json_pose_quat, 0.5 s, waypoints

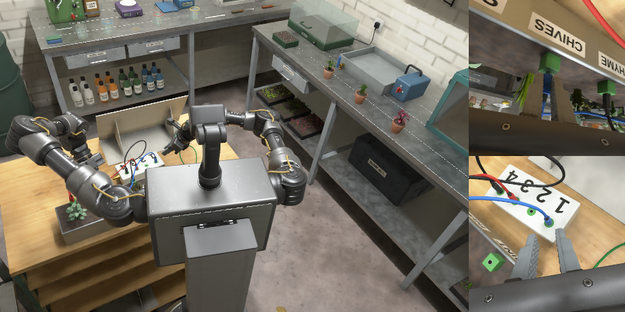R 562 100 143, 25 59 -76, 92 -39 0, 24. L 406 366 132, -53 -39 -75, 60 -80 0, 11. Base. Camera -623 134 1257, 69 -20 -69, -21 -97 7
{"right": {"position": [0.562, 0.100, 0.143], "rotation": [0.189, -0.784, -0.517, -0.286], "gripper": 0.024}, "left": {"position": [0.406, 0.366, 0.132], "rotation": [0.110, 0.888, 0.297, -0.333], "gripper": 0.011}, "base": [0.000, 0.000, 0.000]}

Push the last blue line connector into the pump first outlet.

{"right": {"position": [0.563, 0.099, 0.143]}, "left": {"position": [0.404, 0.365, 0.118], "rotation": [0.111, 0.888, 0.298, -0.331], "gripper": 0.000}, "base": [0.000, 0.000, -0.001]}
